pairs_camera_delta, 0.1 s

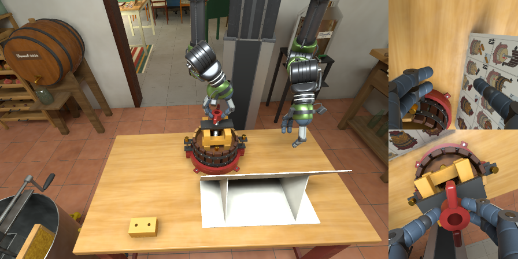R 88 -60 751, 0 67 74, -97 -19 17, 30, tips 0 -24 144, 12 19 145, -12 26 147. L 362 27 725, 3 73 68, 4 68 -73, 56, tips 0 37 145, 12 -36 146, -12 -36 146. Base. Camera 730, -3 -73 -68

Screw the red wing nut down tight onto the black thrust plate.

R: position x=+0 y=+0 z=+0 grip=-14 thumb thumb_x=+0 thumb_y=+24 thumb_z=-9 index index_x=+0 index_y=-14 index_z=-4 middle middle_x=+0 middle_y=-28 middle_z=-11 | L: position x=+0 y=+0 z=+0 grip=+1 thumb thumb_x=+0 thumb_y=+0 thumb_z=+0 index index_x=+0 index_y=+0 index_z=+0 middle middle_x=+0 middle_y=+0 middle_z=+0 | base forward=+0 left=+0 turn_left=+0.0
